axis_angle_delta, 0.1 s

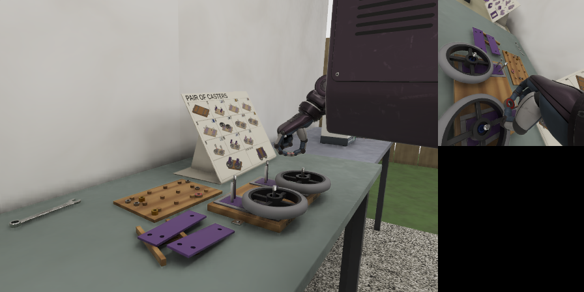R 404 -258 114, 0 0 -100, 56 83 0, 8, tips 15 24 90, 15 53 92, 5 38 54, -8 35 49, -18 35 44. Base. Camera -80 389 307, 75 -63 -21, -64 -77 1

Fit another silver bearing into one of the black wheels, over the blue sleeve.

position: -2.2 -2.3 -0.9; rotation: 0.05 0.00 1.00 2.9; gripper: 0.0; thumb: 0.0 0.2 -0.2; index: 0.0 -0.4 -0.2; middle: 0.0 0.0 0.0; ring: 0.0 0.0 0.0; little: 0.1 -0.1 0.1
base: 0.0 0.0 0.0
